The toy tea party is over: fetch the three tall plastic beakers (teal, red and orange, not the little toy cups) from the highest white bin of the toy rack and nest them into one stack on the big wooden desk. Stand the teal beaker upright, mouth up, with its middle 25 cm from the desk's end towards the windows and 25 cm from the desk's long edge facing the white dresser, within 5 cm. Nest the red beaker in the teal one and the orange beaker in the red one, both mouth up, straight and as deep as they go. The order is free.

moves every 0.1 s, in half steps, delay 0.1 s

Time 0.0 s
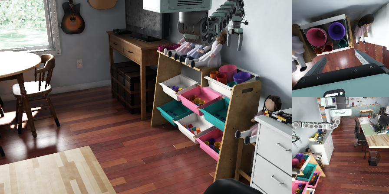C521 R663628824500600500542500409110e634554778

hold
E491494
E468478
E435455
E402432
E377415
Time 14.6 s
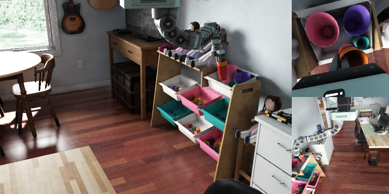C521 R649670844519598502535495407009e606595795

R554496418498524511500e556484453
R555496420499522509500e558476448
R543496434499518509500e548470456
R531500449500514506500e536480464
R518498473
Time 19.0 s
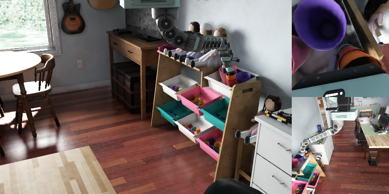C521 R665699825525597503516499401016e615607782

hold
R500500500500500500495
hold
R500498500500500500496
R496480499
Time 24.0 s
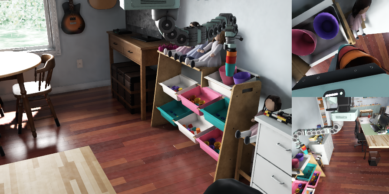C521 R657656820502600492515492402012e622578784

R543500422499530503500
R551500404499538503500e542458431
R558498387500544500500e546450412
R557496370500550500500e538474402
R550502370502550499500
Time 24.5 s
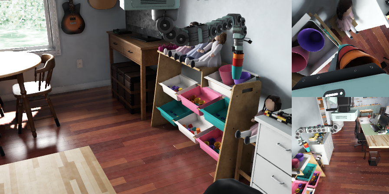C521 R669656797498600491485491402012e631573764

R543500369500550500500
R541494367500550500500
R533498368498550501500
R526500366498548501500
R522498368500548500500
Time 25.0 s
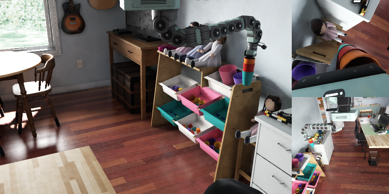C521 R680657759495600493439491421012e637573737

R517500365500550500500
R511502367500550500500
R505504367500550500500
R498506367500548500500
R493506375501546502500
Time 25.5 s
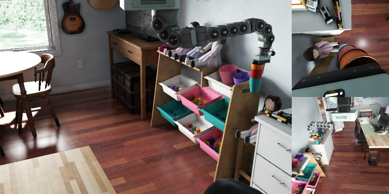C521 R682657724493600497411492456012e636573710

R489508383501544502500
R484510381498546501500e478522412
R480512374498548501500
R475514373500550500500
R471518373500548500500
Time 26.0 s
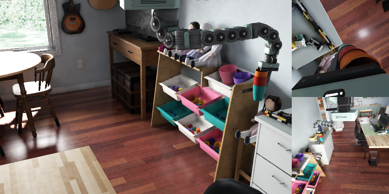C521 R678660695491600500401491493012e630577686

R463518375500548500500
R459518377500550500500
R456518378500550500500
R452518381500550500500
R447518383498548501500
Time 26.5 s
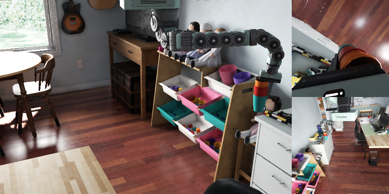C521 R668665662492600504408491538012e619579663

R443518384498548501500
R437520384500550500500
R431522386500550500500
R426520390500550500500
R426518397500548500500
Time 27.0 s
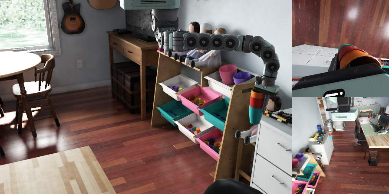C521 R649671629495600508438491578012e605579643

R418518397498548501500e432514437
R414518399498550501500
R410518404500550500500
R409516409500548500500e422530445
R406516412500546500500
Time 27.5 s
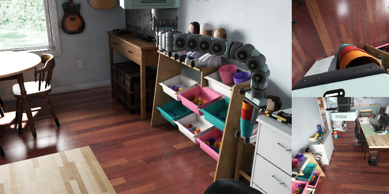C521 R629675605498600509474491596012e586583627

R399516416500548500500
R395510416498550501500
R390512420498550501500e417496457
R387510425500550500500
R383508431500548500500
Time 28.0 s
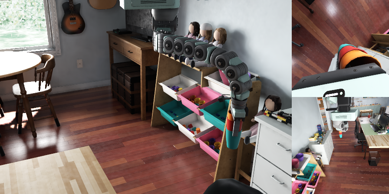C521 R601679583502600509518491598012e565585615

R384506439498546501500
R390502445498544501500e427486472
R407502458500538500500e435494478
R428502470500528500500e452498485
R457500479500516500500
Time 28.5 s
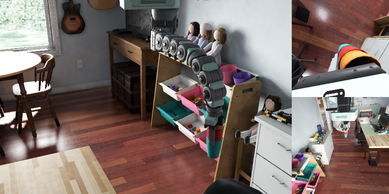C521 R573680569506600507554491583012e547582608

R481502494501506502500
hold
hold
hold
hold
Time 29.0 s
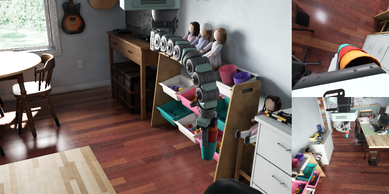C521 R570681567505600507558491581012e546582607

R502498499
hold
R501498497
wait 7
B500499498
B499496492
B497493483
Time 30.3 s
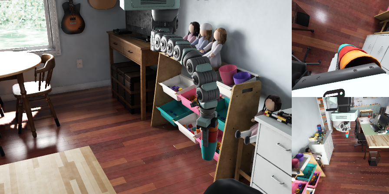C521 R569681566505600507559491581012e545582606

B495489472
B493486463
B491482454
B490479446
B489477439
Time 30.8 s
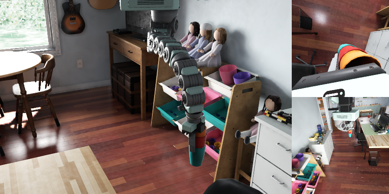C521 R546681551506600506569491572012e526582592

B487475433
B486473428
B485471424
B485471422
B484470420
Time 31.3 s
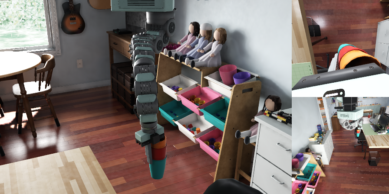C521 R495680530508600504585491551012e485582575

B484470420
B484470421
B485472424
B486473428
R502500501 B487475432
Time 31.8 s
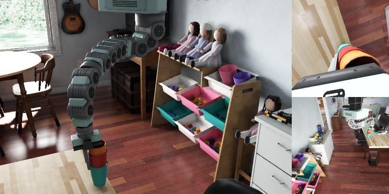C521 R428680523509600502597491521012e438582569

B488477438
B490479445
B492482453
B493485461
B494489471
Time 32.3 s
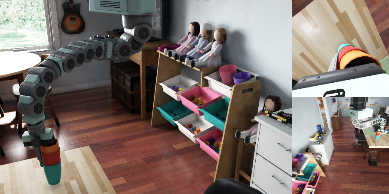C521 R388680530509600500600491501012e406582573

B496492480
B499496490
hold
hold
hold
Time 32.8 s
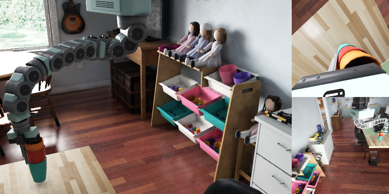C521 R381681533509600500600491498012e401582575

hold
R500500500
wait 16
R517506492
R533514484
R543516481
